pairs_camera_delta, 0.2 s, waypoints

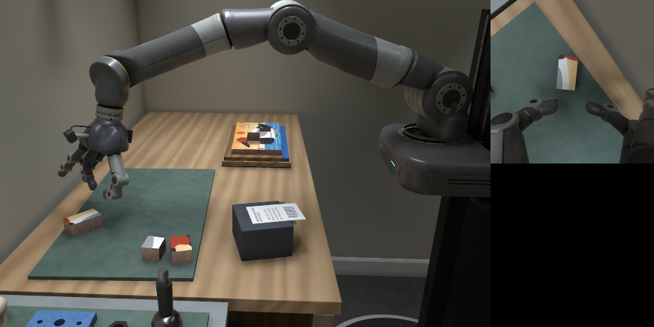R -342 67 1038, -19 96 22, -74 -29 61, 45, tips 0 -36 158, 30 124 157, 0 33 160, -30 124 157. Base. Camera 527, 0 -93 -37

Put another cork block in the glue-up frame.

position x=-20 y=+15 z=-29 rotation rx=-0.5 ry=+1.5 rz=+1.6 thumb thumb_x=+0 thumb_y=+0 thumb_z=+0 index index_x=+0 index_y=+0 index_z=+0 middle middle_x=+0 middle_y=+0 middle_z=+0 ring ring_x=+0 ring_y=+0 ring_z=+1
